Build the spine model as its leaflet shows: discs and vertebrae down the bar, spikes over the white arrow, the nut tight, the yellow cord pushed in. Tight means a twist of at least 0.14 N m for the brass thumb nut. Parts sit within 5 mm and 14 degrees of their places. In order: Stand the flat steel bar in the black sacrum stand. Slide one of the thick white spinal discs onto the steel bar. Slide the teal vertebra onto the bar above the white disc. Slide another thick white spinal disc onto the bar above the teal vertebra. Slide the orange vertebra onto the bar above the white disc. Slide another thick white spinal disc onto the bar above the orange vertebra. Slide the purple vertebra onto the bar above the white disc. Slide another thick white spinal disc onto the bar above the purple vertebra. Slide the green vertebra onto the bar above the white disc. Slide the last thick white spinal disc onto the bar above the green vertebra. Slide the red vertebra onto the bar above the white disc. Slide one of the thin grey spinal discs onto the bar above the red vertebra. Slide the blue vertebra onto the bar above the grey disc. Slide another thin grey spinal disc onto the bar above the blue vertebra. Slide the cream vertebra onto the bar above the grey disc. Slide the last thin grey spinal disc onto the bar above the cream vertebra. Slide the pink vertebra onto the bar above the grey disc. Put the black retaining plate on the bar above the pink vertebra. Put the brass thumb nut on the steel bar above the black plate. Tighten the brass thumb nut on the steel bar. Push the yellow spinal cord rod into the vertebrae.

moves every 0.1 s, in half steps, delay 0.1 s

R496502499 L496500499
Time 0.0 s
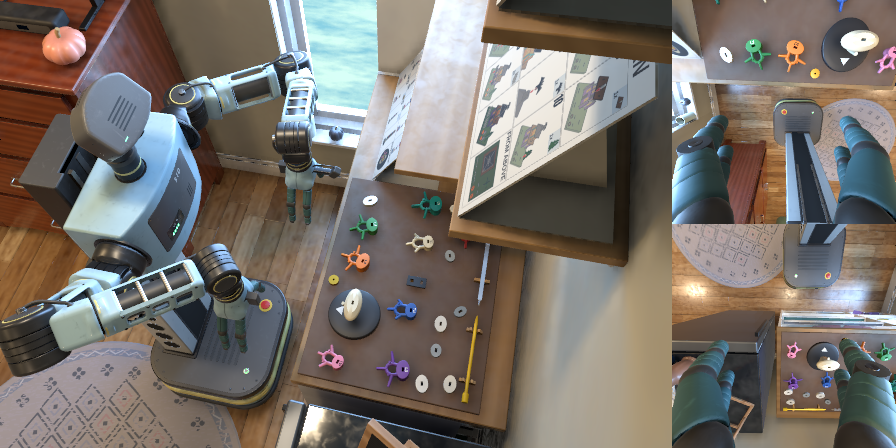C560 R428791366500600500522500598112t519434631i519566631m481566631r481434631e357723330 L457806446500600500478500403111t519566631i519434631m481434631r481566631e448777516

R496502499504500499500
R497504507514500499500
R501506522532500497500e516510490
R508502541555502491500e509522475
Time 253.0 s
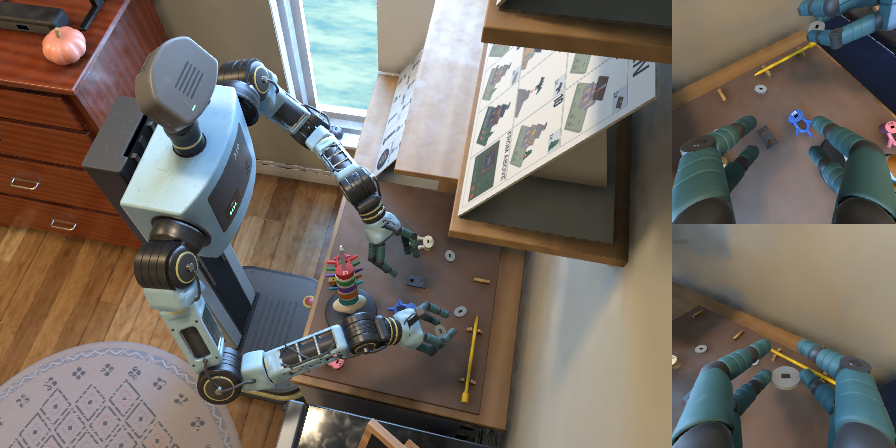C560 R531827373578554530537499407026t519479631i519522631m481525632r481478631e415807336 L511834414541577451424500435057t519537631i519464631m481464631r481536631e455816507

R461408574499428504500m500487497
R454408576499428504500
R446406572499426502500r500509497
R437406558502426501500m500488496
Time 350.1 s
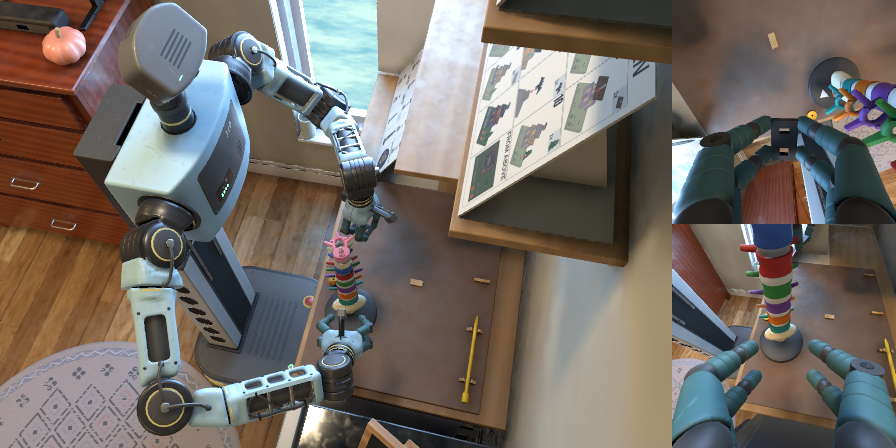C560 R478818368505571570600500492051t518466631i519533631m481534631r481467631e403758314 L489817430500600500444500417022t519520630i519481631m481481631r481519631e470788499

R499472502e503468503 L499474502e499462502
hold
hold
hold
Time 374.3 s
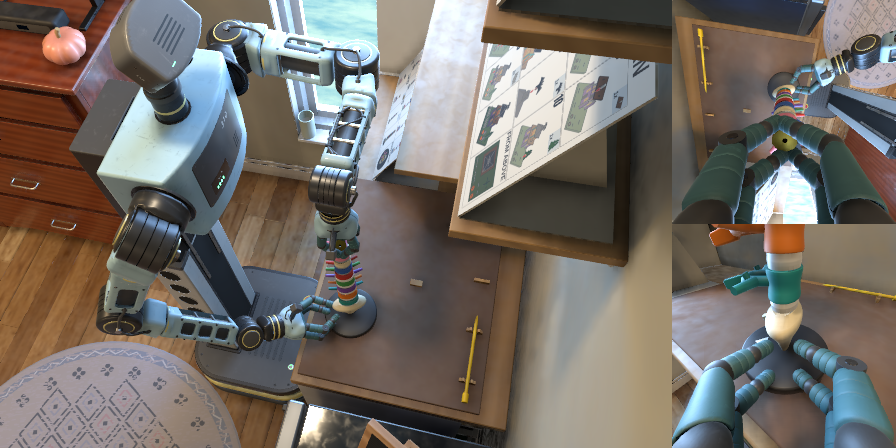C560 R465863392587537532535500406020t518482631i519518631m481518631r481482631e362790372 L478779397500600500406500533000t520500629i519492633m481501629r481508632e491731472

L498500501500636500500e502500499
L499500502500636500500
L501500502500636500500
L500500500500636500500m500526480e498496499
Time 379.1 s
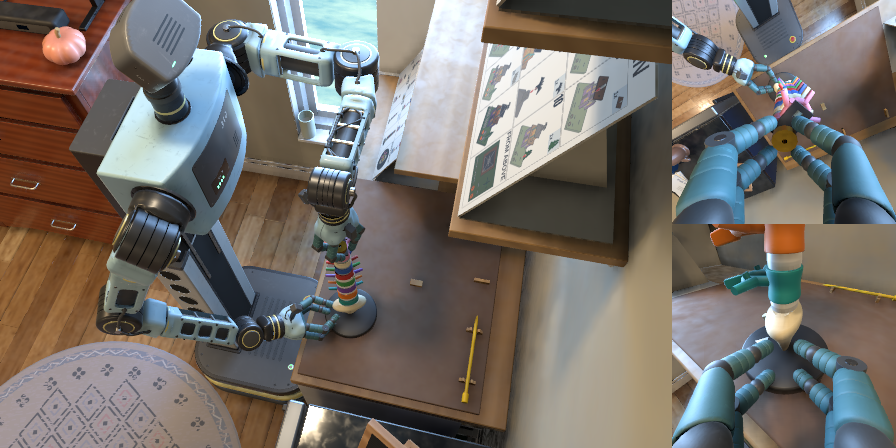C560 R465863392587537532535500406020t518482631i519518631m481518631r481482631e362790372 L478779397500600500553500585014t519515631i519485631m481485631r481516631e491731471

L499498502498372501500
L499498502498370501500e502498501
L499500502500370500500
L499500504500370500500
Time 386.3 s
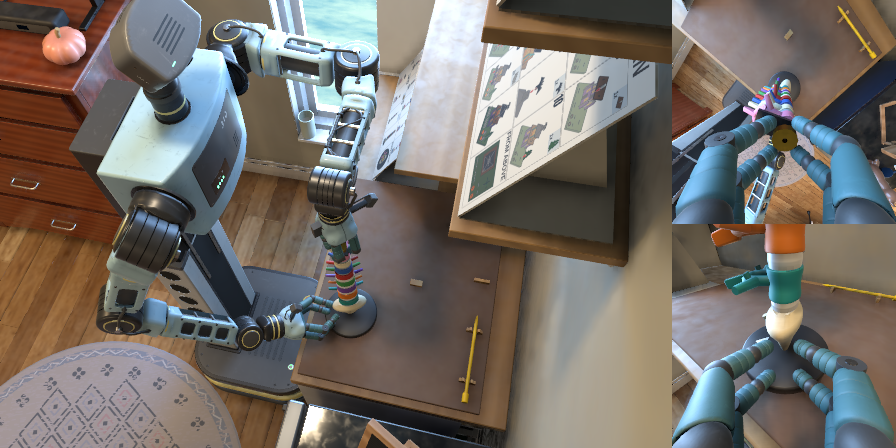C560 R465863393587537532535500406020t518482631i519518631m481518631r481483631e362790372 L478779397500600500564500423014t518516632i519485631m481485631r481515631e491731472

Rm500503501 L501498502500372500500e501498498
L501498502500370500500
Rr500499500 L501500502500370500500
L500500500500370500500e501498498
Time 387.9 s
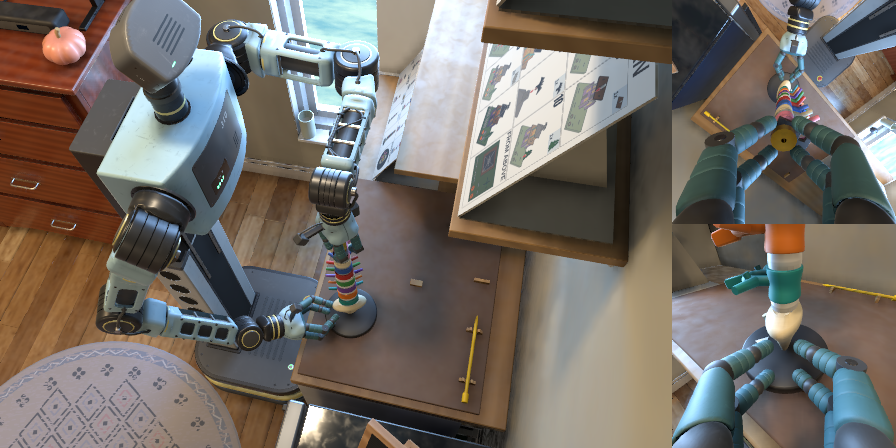C560 R465863392587537532535500406020t518482631i519518631m481517631r481481631e362790372 L478779397500600500432500573014t518516632i519485631m481485631r481515631e491731472

R501504502m500505501 L499498502500370500500
L499498502500370500500e502498499
L499500502500370500500
Rm500505501 L499500502500372500500
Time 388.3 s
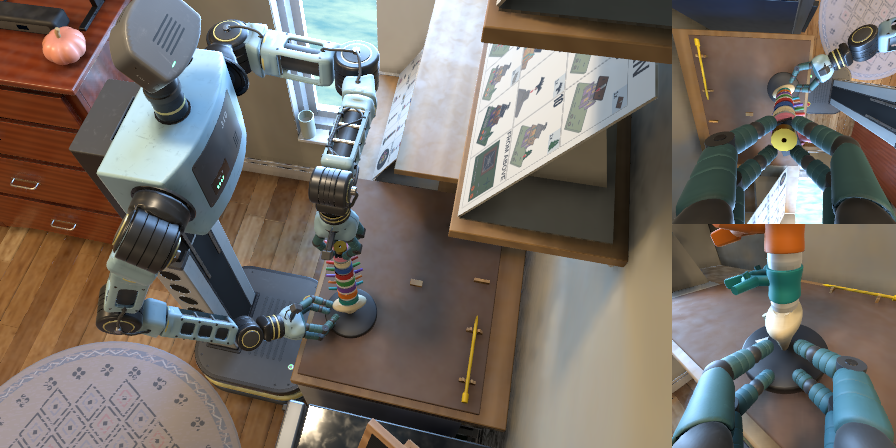C560 R465863392587537532535500406020t518482631i519518631m481517631r481481631e362790372 L478779397500600500400500502014t518516632i519485631m481485631r481515631e491731472

L499500502500372500500e502498499
Rr500500501 L498500501500370500500
Rm500505501 L498500501500378500500
L498500501500414500500
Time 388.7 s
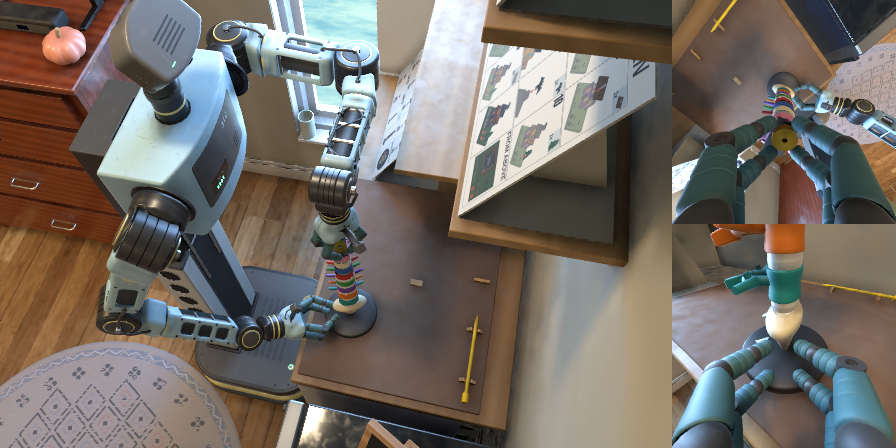C560 R465863392587537532535500406020t518482631i519518631m481518631r481482631e362790372 L478779397500600500428500431014t518516632i519485631m481485631r481515631e491732472

Rm500505501
hold
L499498502
R501502502m500503501r500499500
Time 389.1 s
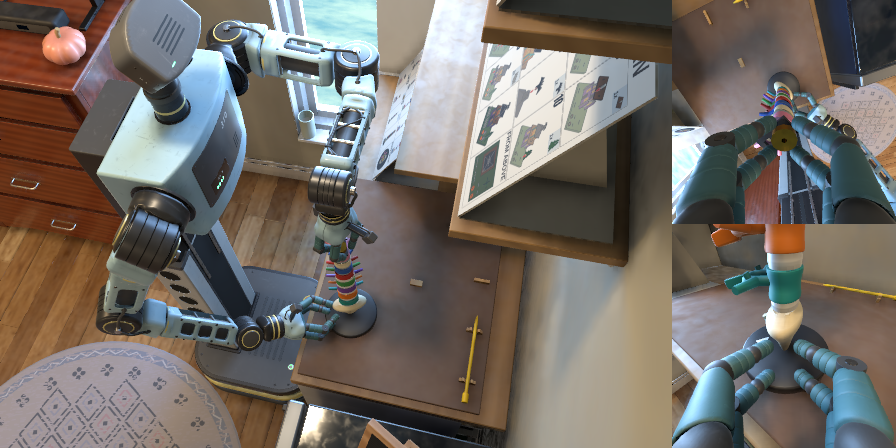C560 R465863392587537532535500406020t518482631i519518631m481519631r481482631e362790372 L478779397500600500442500419014t518516632i519485631m481485631r481515631e491732472

hold
Rr500500499
R501504502m500502501 Lt500494499i500505500m500505500r500495500
hold
Lt500494500i500505500m500505500r500495500
Rm500502501 Lt500495500i500505500m500505500r500495500
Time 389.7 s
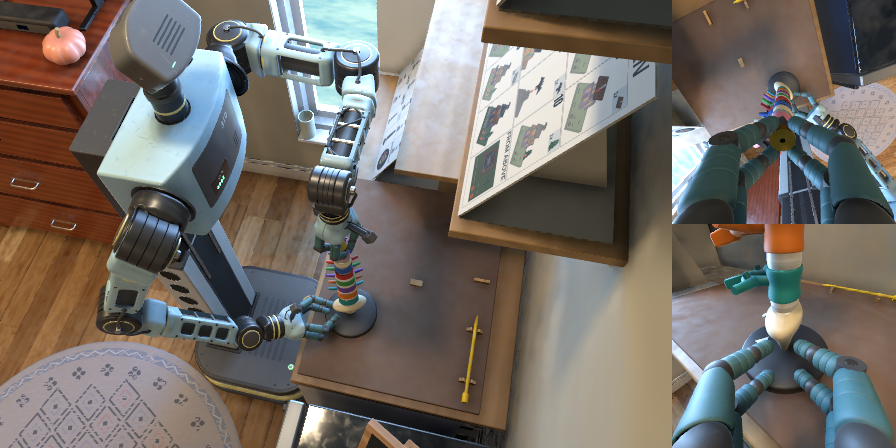C560 R465863392587537532535500406020t518482631i519518631m481519631r481481631e362790372 L478779397500600500442500419005t518510631i519489631m481489631r481511631e491732472

L501500502500506500500t500495500i500505500m500505500r500495500
Rm500501501r500501501 L501500502500544500500t500495500i500505500m500505500r500495500
L501500502500586500500t500499499i500501499m500502499r500499499e502496499
L501500502500616500500t500491495i500514493m500514493r500487493
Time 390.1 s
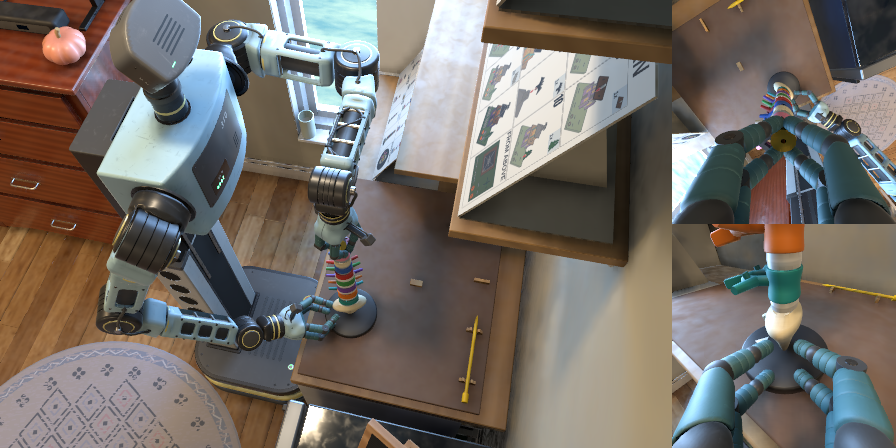C560 R465863392587537532535500406020t518482631i519518631m481519631r481482631e362790372 L478779397500600500425500434000t518506632i519492632m481493632r481508632e491732472

L501500502500626500500t500484490i500525484m500525484r500475484
L501500502500630500500t500478487i500532478m500532478r500468478
R501502502r500501500 L501500502500630500500t500480488m500530479e502496501
Rm500501500 L501500502498630501500i500529480
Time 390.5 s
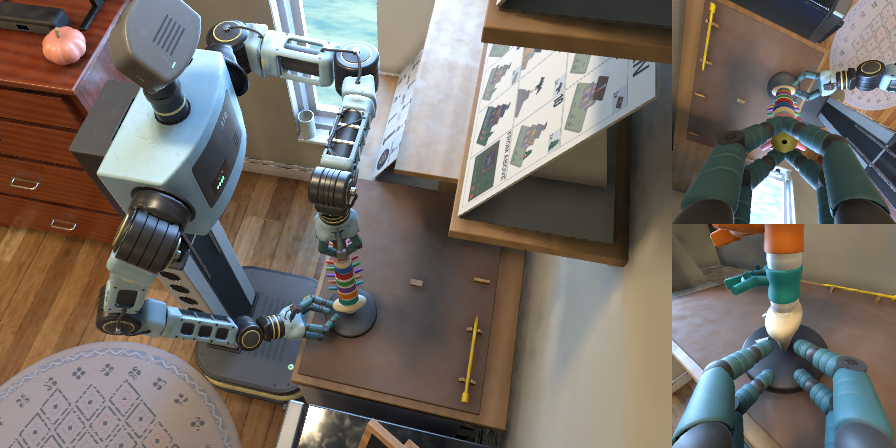C560 R465863392587537532535500406020t518482631i519518631m481519632r481482631e362790372 L478779397500600500400500507000t519502628i519495630m481499629r481505630e491732472

Rm500501500 L501498502498628501500m500526481
Rm500501500 L501498502500630500500t499484490
R499504502m500500501 L499500502500630500500
Rm500499500r500501499 L498500501500630500500e501496498
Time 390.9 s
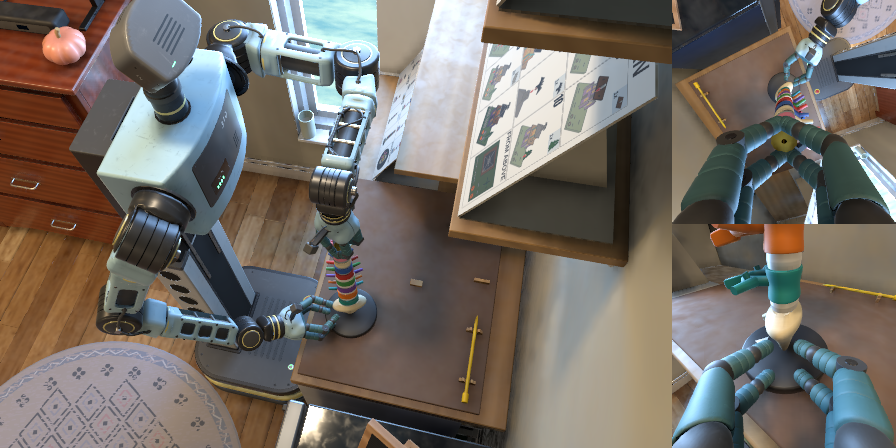C560 R465863392587537532535500406020t518482631i519518631m481519631r481482631e362790372 L479779397500600500436500577000t519501628i519494630m481499628r481506631e491732472

L498500501500630500500
L498498501500628500500
L498498501500628500500i500531478m500524482
L498500501500630500500
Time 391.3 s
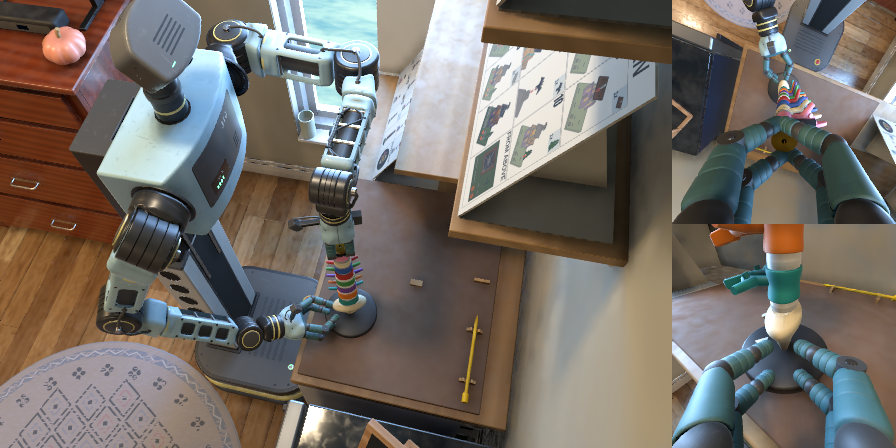C560 R465863392587537532535500406020t518482631i519518631m481518631r481482631e362790372 L478779397500600500510500600000t519500627i519494631m481500628r481507631e491731472

L499500502500630500500r500468477e502498499
Rr500501500 L499498502500630500500
L499498502500630500500
L498498501500630500500
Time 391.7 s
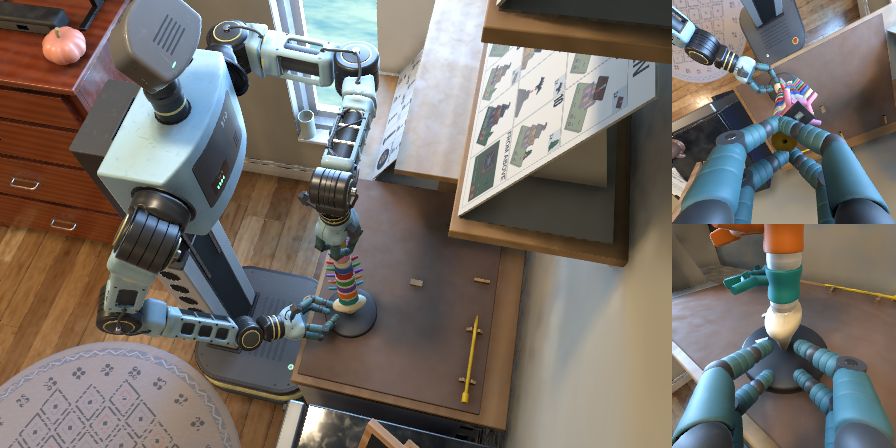C560 R465863392587537532535500406020t518482631i519518631m481518631r481482631e362790372 L478779397499600500578500562000t519500627i519492632m481501627r481507631e491732472

L496498501499630498500m500523484e500494500
Rm500499500 L497498503499628498500
L497498503500628500500t499487492m500522484
L499498502500630500500
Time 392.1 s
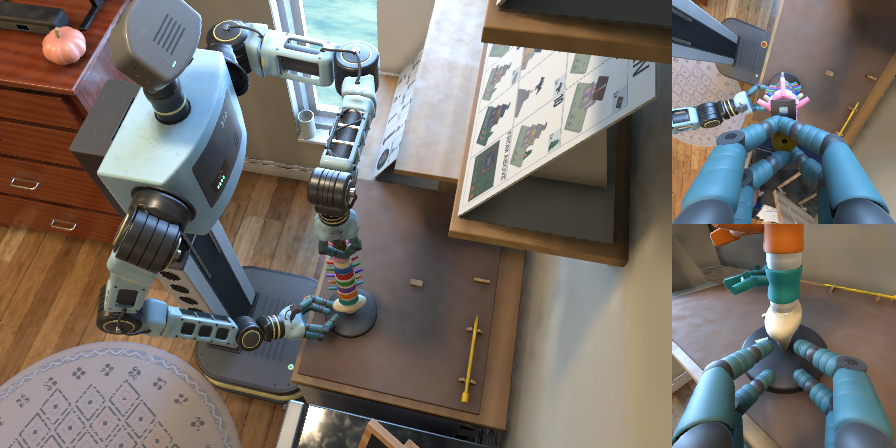C560 R465863392587537532535500406020t518482631i519518631m481518631r481482631e362790372 L478779397500600500599500488000t519499627i519493632m481501627r481509632e491731472

L499498502500630500500
L499498502500630500500e502498501
Rr500501501 L499498502500630500500i500533476
L499498502500630500500
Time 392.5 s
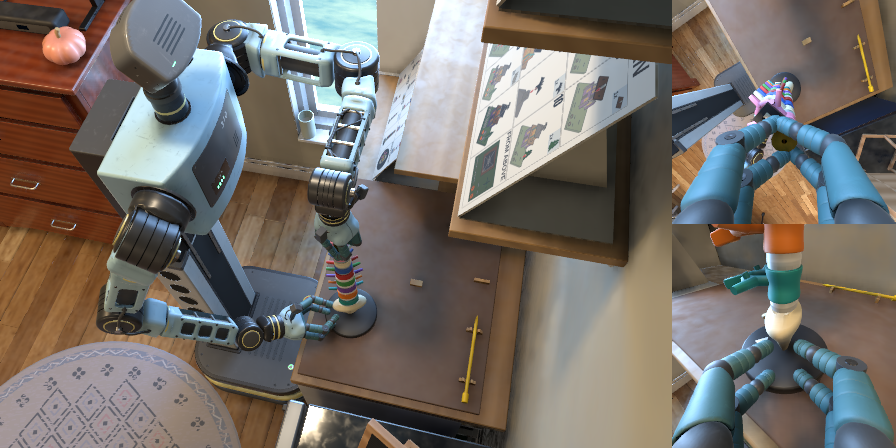C560 R465863392587537532535500406020t518482631i519518631m481518631r481482631e362790372 L478779397500600501560501420000t519499626i519491632m481501627r481509632e491731471

L499498502498622501500
L499498502498584501500
Rm500498499 L499498504500542500500e503496503
hold
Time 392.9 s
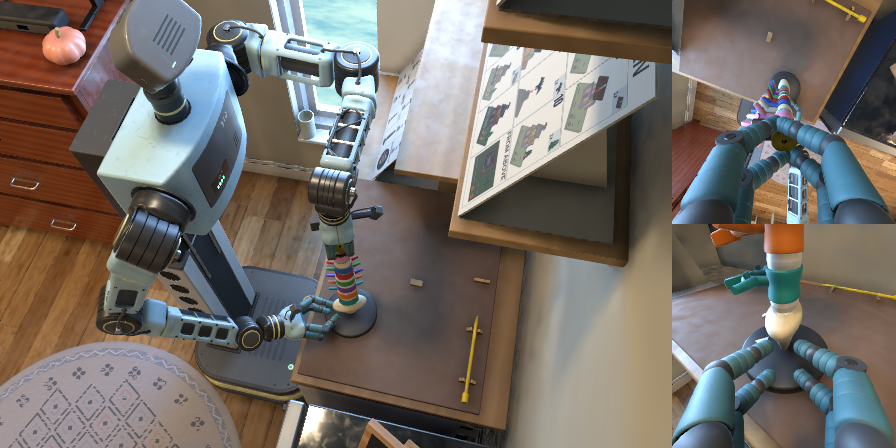C560 R465863392587537533535500406020t518482631i519518631m481519631r481483631e362790372 L478779397500600500508500400000t519499626i519491632m481501627r481509632e491732472

R499502502r500499500 L499498502
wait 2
Rm500499500
R499504502 Lt499494497i500525484m500514491r500474484
Rr500499500 Lt499506502i500508494m500497500r500491494
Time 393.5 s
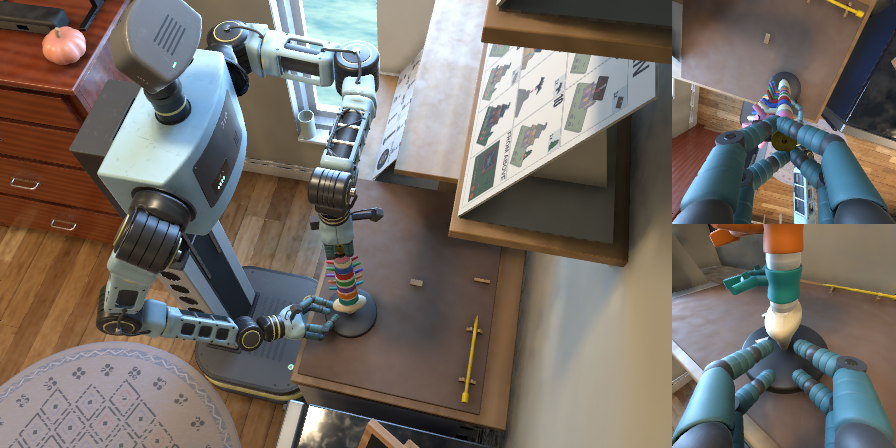C560 R465863392587537533535500406020t518482631i519518631m481517631r481482631e362790372 L478779397500600501507501400000t519499626i519491632m481501627r481509632e491731472

Lt499515504i500495498m500485504r500504498
Lt499515505i500493500m500484505r500506499
Rm500500501 Lt499514504i500490502m500483505r500509501
Lt500509502m500487503
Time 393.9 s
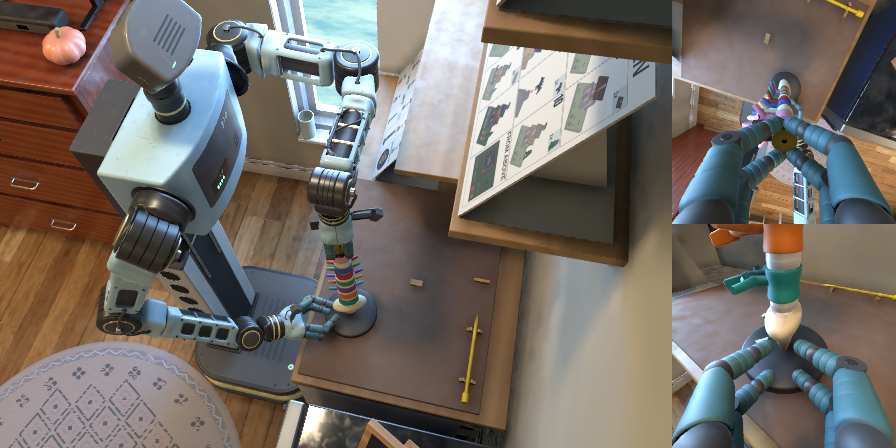C560 R466863392587537532535500406020t518482631i519518631m481517631r481482631e362790372 L478779397500600501507501400007t519512631i519488630m481490630r481512630e491731472

Rm500501501 Lt500503500i500497500m500495500r500502500
L499500502498494501500t500499500i500499500m500500499
L499500502498456501500m500503499
L499500502500414500500t500498500
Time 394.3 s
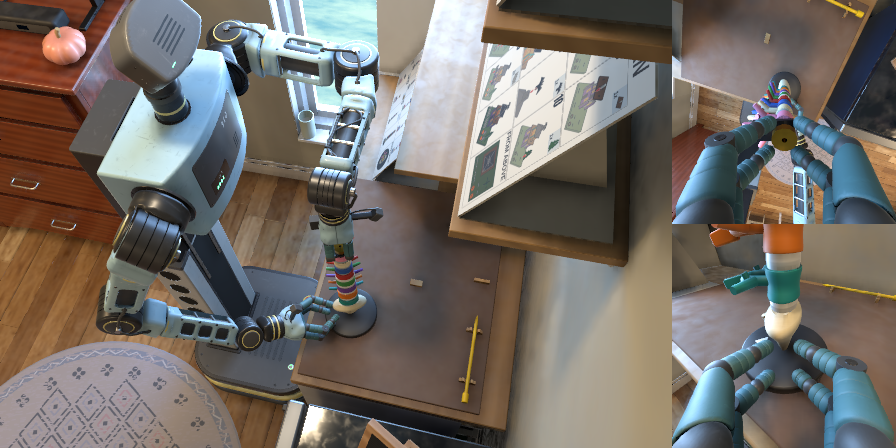C560 R465863392587537532535500406020t518482631i519518631m481517631r481482631e362790372 L478779397500600500510500400015t518516631i519484631m481483631r481515631e491731472

R499502504m500502501 L498500501500384500500e501498498
L498500501500374500500
L500498500500372500500
R499502502m500503500 L501498502500370500500
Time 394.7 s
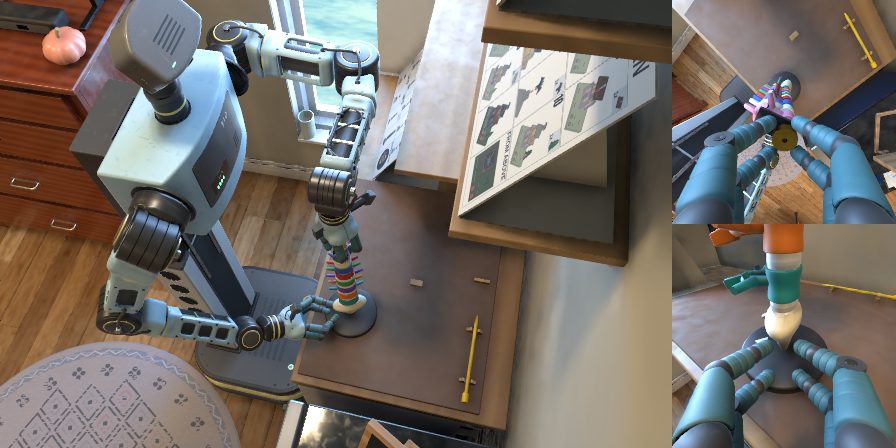C560 R465863392587537532535500406020t518482631i519518631m481517631r481482631e362790372 L478779397500600500571500429014t518515631i519484631m481485631r481515631e491731472

L501498502500370500500e501498498
L499500502500370500500
R499504502m500503501 L499500502500372500500
L498500501500372500500e501498498
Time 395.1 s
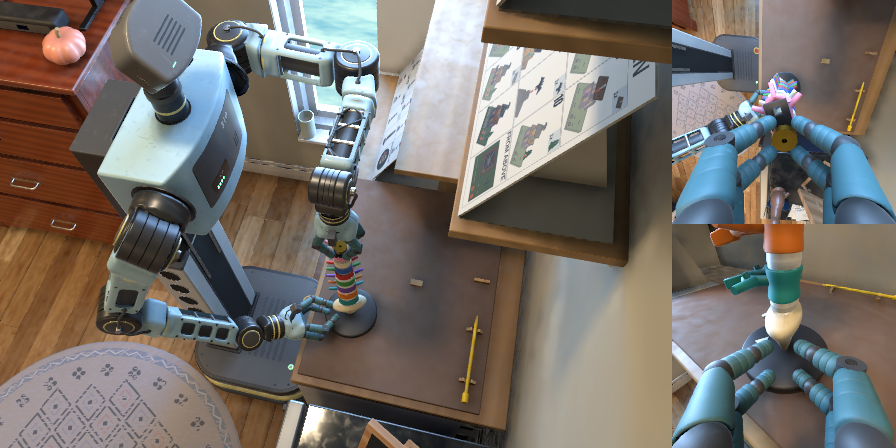C560 R465863392587537532535500406020t518482631i519518631m481518631r481482631e362790372 L478779397500600500600500502014t518515631i519484631m481485631r481515631e491732472

L500500500500370500500
L501500502500370500500
Rr500498500 L501498502500370500500e501498502
L499498502500372500500
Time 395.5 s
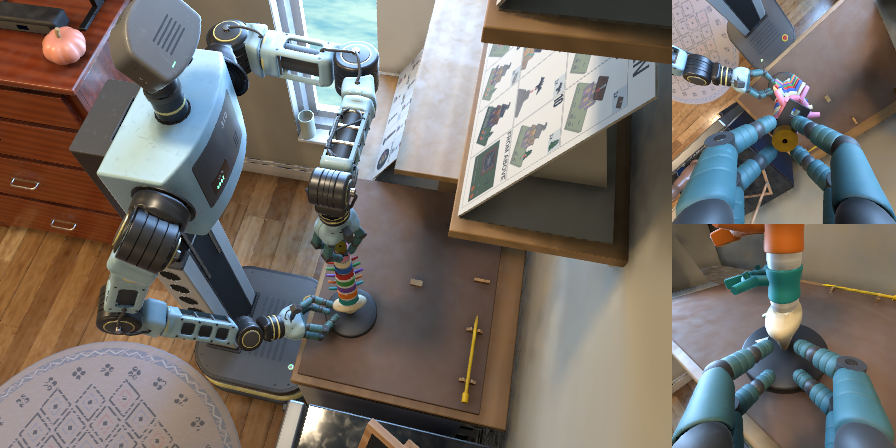C560 R465863392587537532535500406020t518482631i519518631m481518631r481482631e362790372 L478779397500600500568500573014t518515631i519484631m481485631r481515631e491731472

Rr500498501 L499498502500372500500
L499500504500372500500e503500503
L501500504498370501500
L501500504498370501500
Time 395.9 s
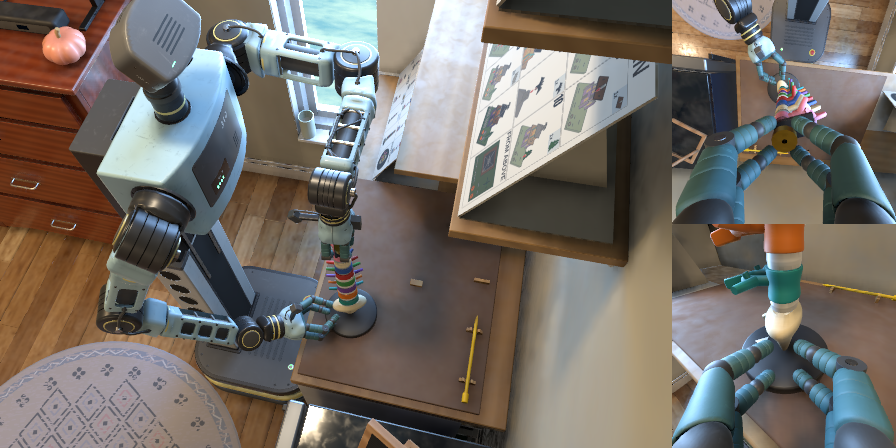C560 R465863392587537532535500406020t518482631i519518631m481518631r481482631e362790372 L478779397500600500496500600014t518515631i519484631m481485631r481515631e491731472

L499500502498370501500e502498501
L499500502500370500500
L499498502500372500500
L499498502500372500500
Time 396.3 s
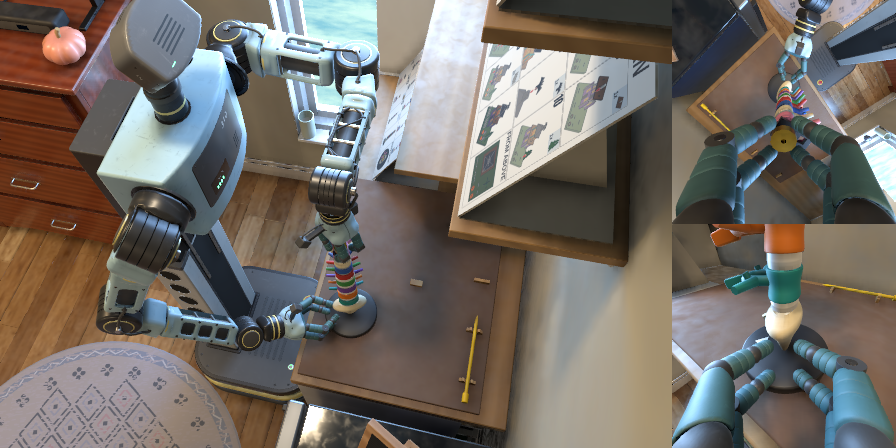C560 R465863392587537532535500406020t518482631i519518631m481518631r481482631e362790372 L478779397500600500425500566014t518515631i519484631m481485631r481515631e491731472

Rm500503502 L499500502500370500500e502498501
L499500502500370500500
Rr500498501 L499500502500370500500
Rm500503501 L499498502500372500500
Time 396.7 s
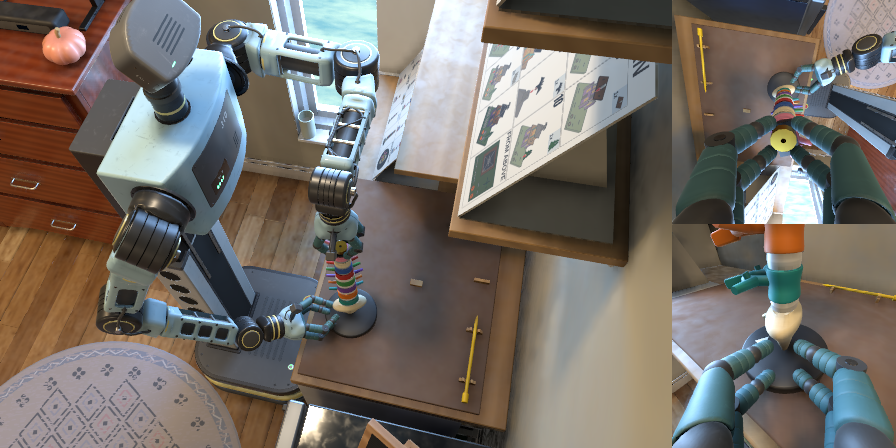C560 R465863392587537532535500406020t518482631i519518631m481518631r481482631e362790372 L478779397500600500400500492014t518515631i519484631m481485631r481515631e491731472

R501502502 L499500502500372500500e502498501
L499500502499378498500
L499500502499414498500
hold
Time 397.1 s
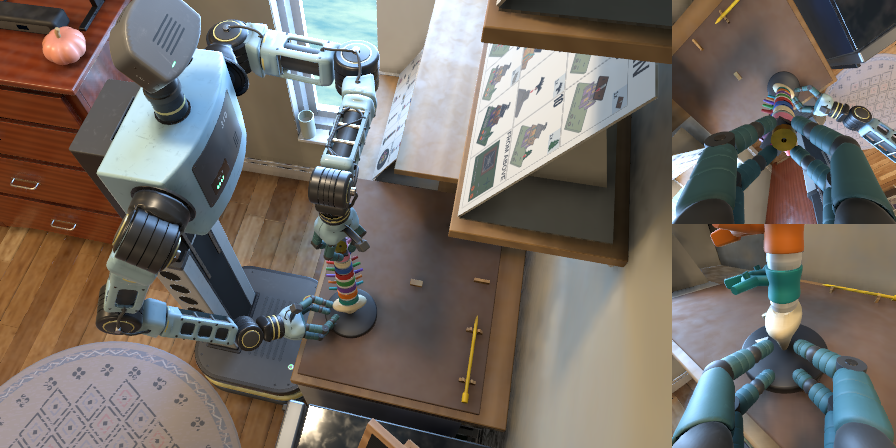C560 R465863392587537532535500406020t518482631i519518631m481518631r481482631e362790372 L478779397500600500433500425014t518515631i519484631m481485631r481515631e491731472

R499504504
L499498502500498500500
Rm500504500
R501504502r500498500
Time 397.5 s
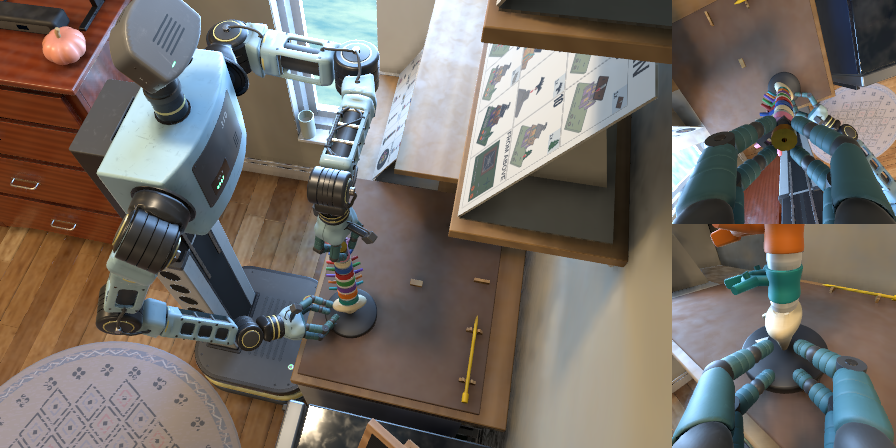C560 R465863392587537532535500406020t518482631i519518631m481518631r481482631e362790372 L478779397500600500442500418014t518515631i519484631m481485631r481515631e491731472

Lt500494499i500505500m500504500r500496500
hold
Rm500503501 L498500501t500494500i500505500m500504500r500496500
Lt500496500i500505500m500504500r500496500
L498500501500508500500t500496500i500505500m500504500r500496500
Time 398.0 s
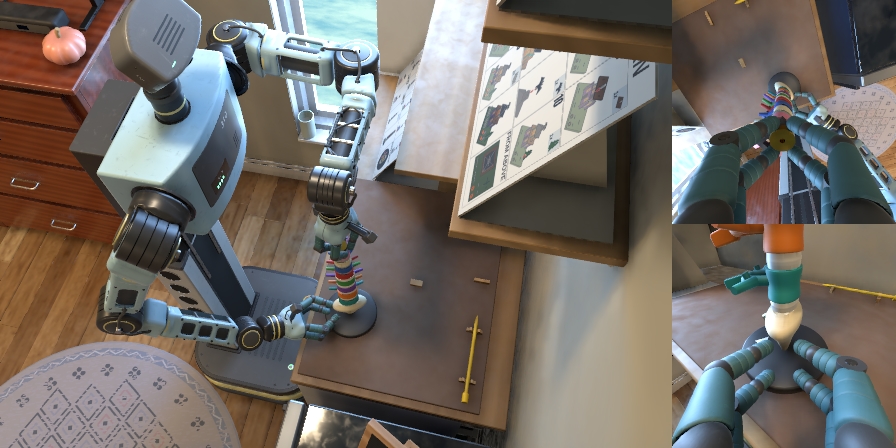C560 R465863392587537532535500406020t518482631i519518631m481518631r481482631e362790372 L478779397500600500442500419004t518509631i519489631m481488631r481511631e491731472

L501500502500544500500t500495500i500505500m500504500r500496500
L501500502500586500500i500505500m500504500r500496500
L501500502500616500500i500501500m500505500r500495500
L501500502500626500500t500496498i500508497m500506498r500494498e502498501
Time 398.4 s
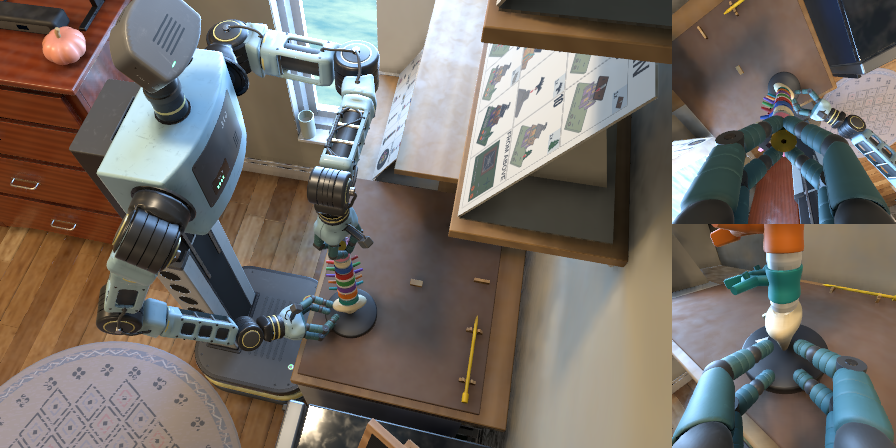C560 R465863392587537532535500406020t518482631i519518631m481518631r481482631e362790372 L478779397500600500419500441000t519506632i519492632m481492631r481508631e491732472

L501500502500628500500t500487493i500521488m500518490r500482490
Rm500503502 L501502502500630500500t500480487i500532479m500528481r500471480
L501500502500630500500t500479486i500533476m500530478r500469478
L501500502500630500500i500533477e502498499
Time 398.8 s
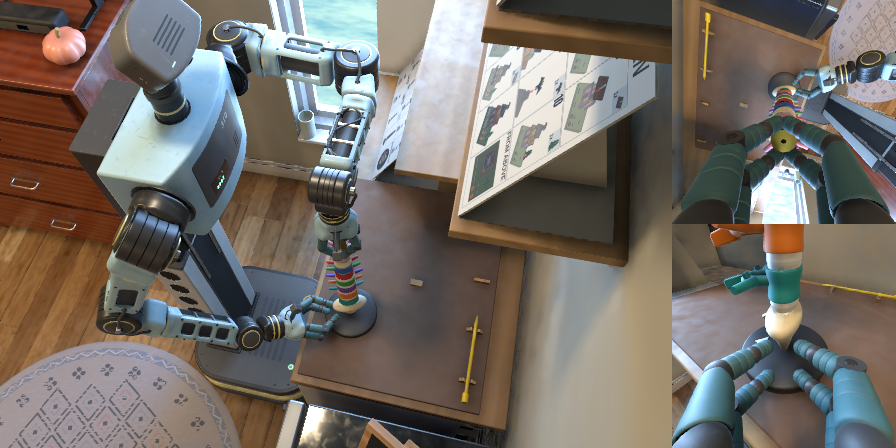C560 R465863392587537532535500406020t518482631i519518631m481518631r481482631e362790372 L478780397500600500401500517000t519502629i519495631m481496629r481505630e491732472

L501498502501630502500t499482489m500525481
Rm500503501r500499501 L498498501501630502500
L498498501500630500500m500525482
L498498501500630500500t499484490e499496498
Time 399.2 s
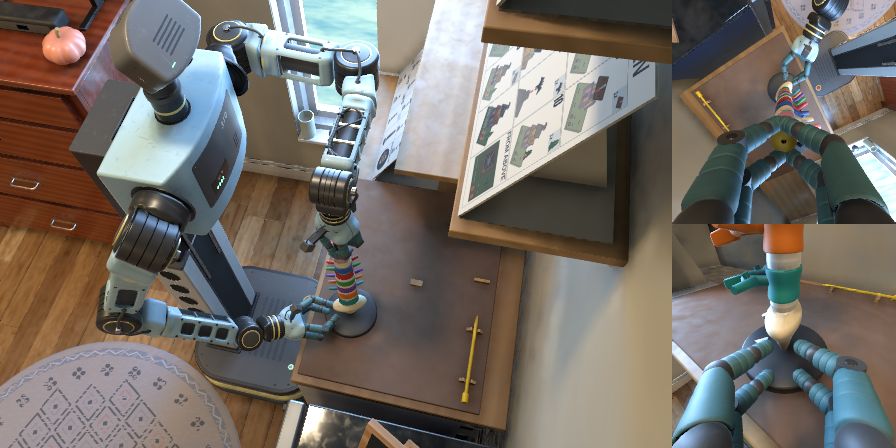C560 R465863392587537532535500406020t518482631i519518631m481518631r481481631e362790372 L478780397500600500444500583000t520500628i519494631m481499628r481505630e491732472

L500498500500630500500
R499502502m500503501r500499500 L500500500500628500500i500533476
L499500502500628500500
L499500502500630500500
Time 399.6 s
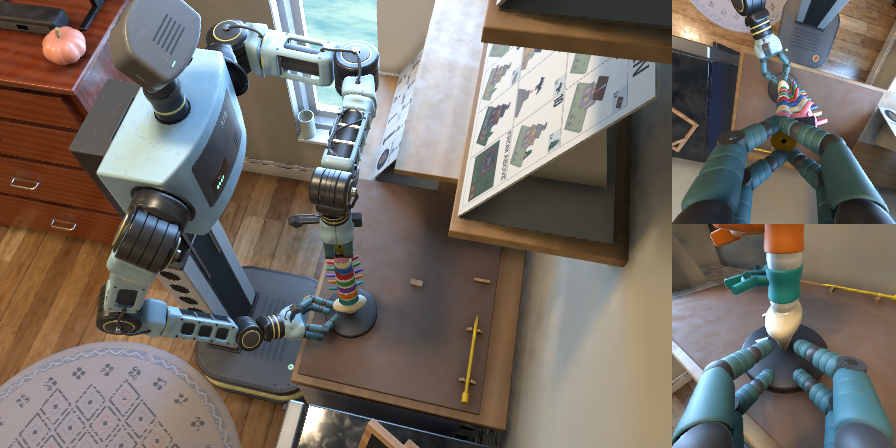C560 R465863392587537532535500406020t518482631i519518631m481518631r481482631e362790372 L478780397500600500520500598000t520499628i519492632m481499628r481507631e491732472

R499504502 L498498501500630500500m500523484e502496499
L498498501500630500500
Rr500500501 L496498501499630498500
Rr500500501 L497498503499630498500r500468477
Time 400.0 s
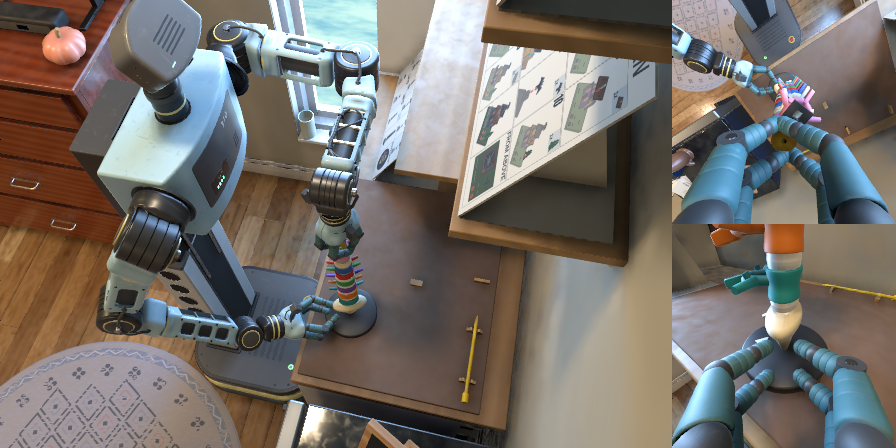C560 R465863392587537532535500406020t518482631i519518631m481518631r481482631e362790372 L478780397499600500584500554000t520498627i519492632m481500627r481507631e491731472

Rr500500501 L497500503500630500500i500535475e502496499
Rm500503500r500499500 L499500502500630500500
R501504502r500499500 L499498502500630500500
L499498502500628500500
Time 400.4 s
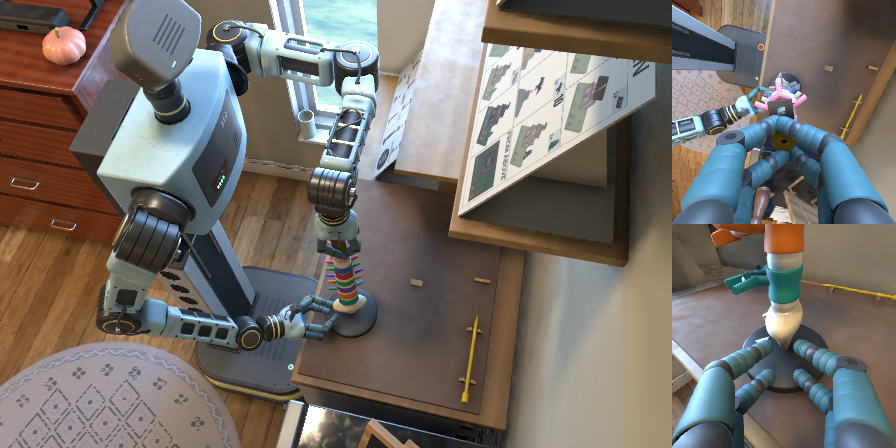C560 R465863392587537532535500406020t518482631i519518631m481518631r481482631e362790372 L478780397500600500597500477000t520498627i519491633m481500627r481508632e491731472

L499498502500628500500
L499498502500630500500e502498501
Rm500502501 L499498502500630500500
L499498502500622500500
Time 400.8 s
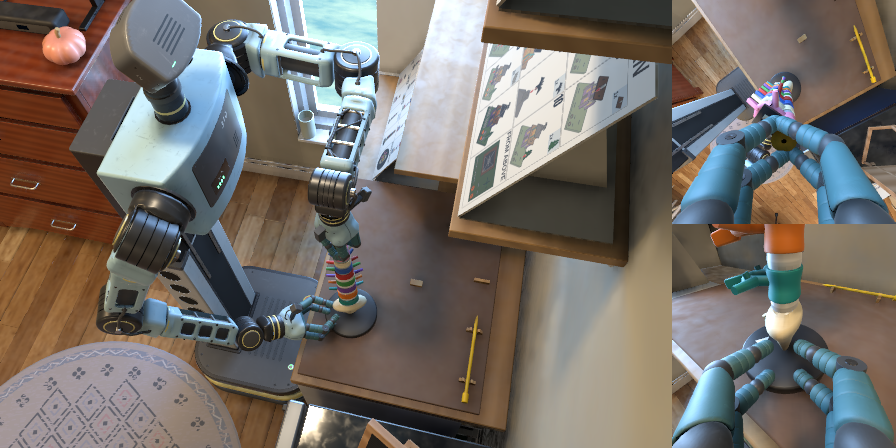C560 R465863392587537533535500406020t518482631i519518631m481518631r481482631e362790372 L478780397500600501551501414000t520498627i519491633m481500627r481508632e491731472

L499498502498584501500
L499498502498544501500
hold
Rr500500499
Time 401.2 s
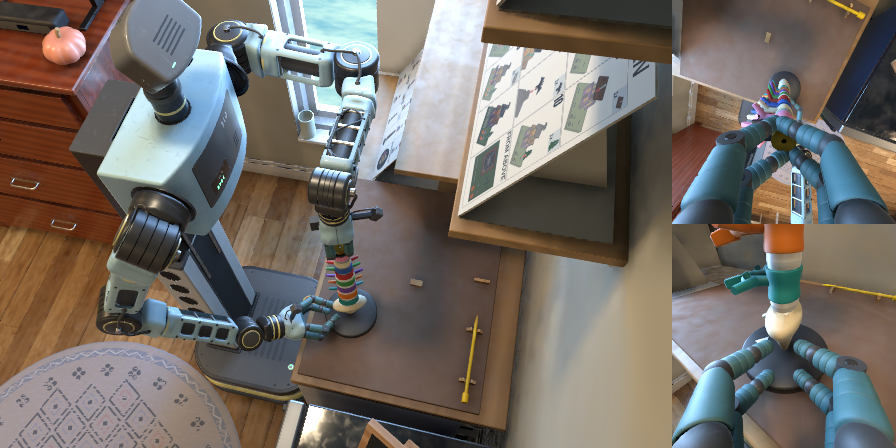C560 R465863392587537533535500406020t518482631i519518631m481518631r481482631e362790372 L478780397500600500506500400000t520498627i519491633m481500627r481508632e491732472

hold
hold
Rm500502501 Lt499486491m500522484r500467477
Rr500500501 Lt499493495i500527482m500515490r500475484
Lt499506501i500509493m500498499r500492494
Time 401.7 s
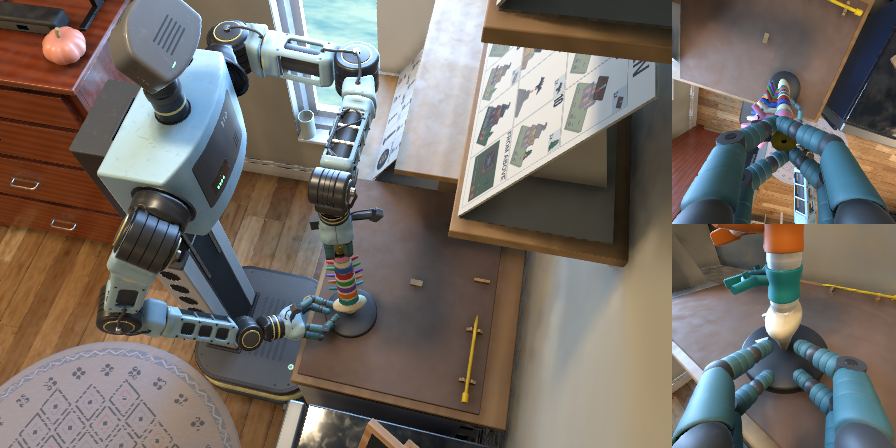C560 R466863392587537532535500406020t518482631i519518631m481518631r481482630e362790372 L478780397500600500506500400000t520499627i519491633m481500627r481509632e491732472

Lt499515504i500496498m500486504r500505499
L499498502t499516504i500492500m500484505r500508500
Lt499514504i500490502
Lt499509502i500493501m500490503
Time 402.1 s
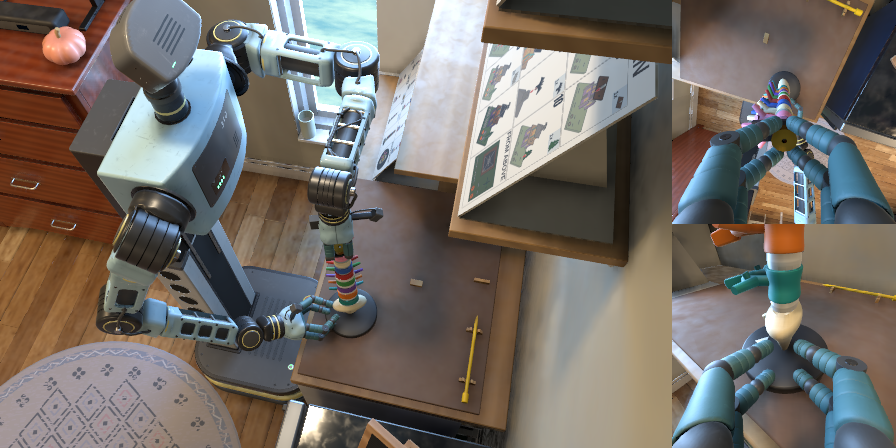C560 R465863392587537532535500406020t518482631i519518631m481518631r481482631e362790372 L478779397500600500506500400010t519514631i519487631m481488630r481514631e491732472

Lt500503501i500497500m500496501
L499500502499492498500t500499500i500499500m500499500
L499500502500454500500e498490501
L501500502500412500500
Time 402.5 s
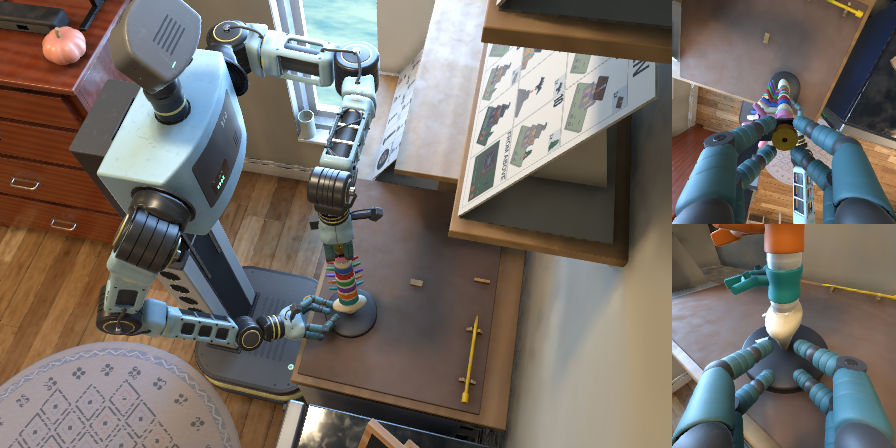C560 R465863392587537532535500406020t518482631i519518631m481518631r481482631e362790372 L478780397500600500514500401015t519516631i519484631m481484631r481515631e491731472

L500500500500384500500
L500500500500374500500
L498498501500372500500
L501498502500370500500
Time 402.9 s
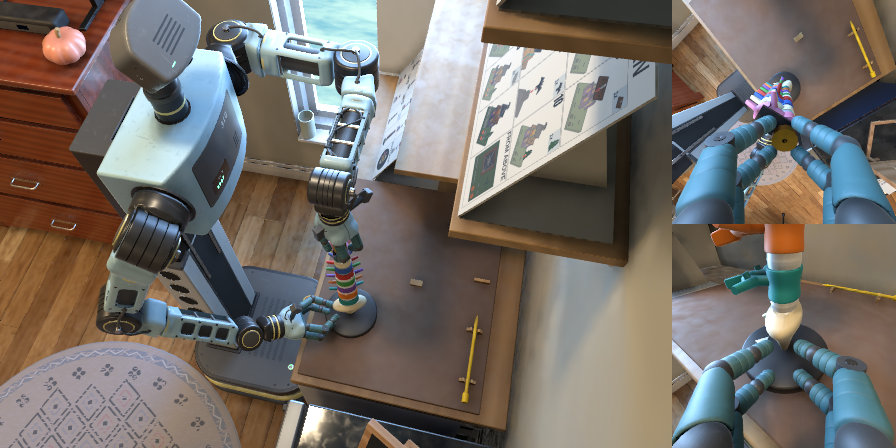C560 R465863392587537532535500406020t518482631i519518631m481518631r481482631e362790372 L478780397500600500577500437015t519515631i519484631m481485631r481515631e491731472

L501500502500370500500e501498498
L500500500500370500500
L500500500500372500500
L501500502500372500500
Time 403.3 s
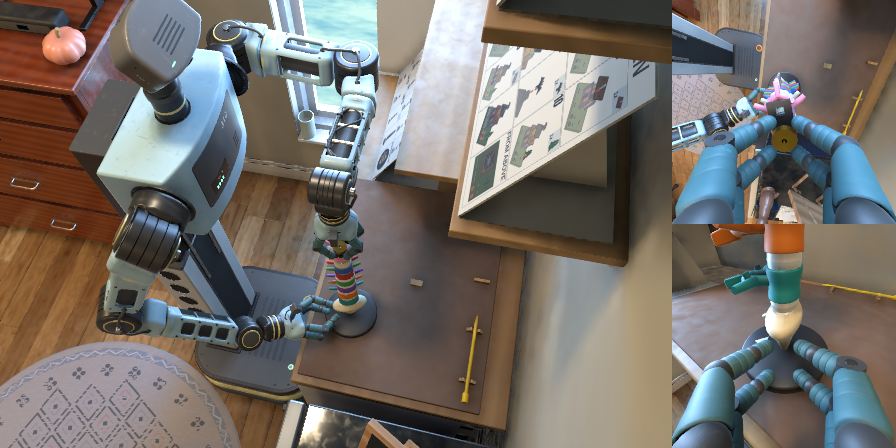C560 R465863392587537532535500406020t518482631i519518631m481518631r481482631e362790372 L478780397500600500599500512015t519515631i519484631m481485631r481515631e491731472

L501500502500370500500e502498499
L501500502500370500500
L501498502500370500500
L499498502498370501500
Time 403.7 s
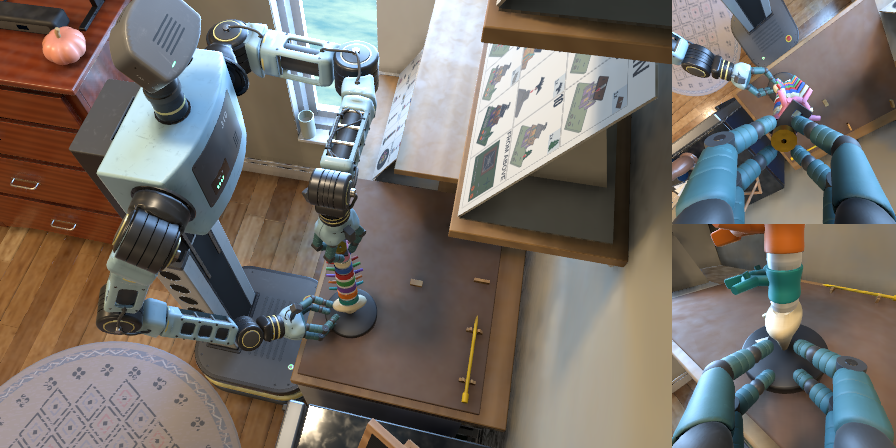C560 R465863392587537532535500406020t518482631i519518631m481518631r481482631e362790372 L478780397500600501561499579015t519515631i519484631m481485631r481515631e491731471

Rm500501500 L499500502498370501500e503498503
L499500502500372500500
L501500504500372500500
L501498504500370500500
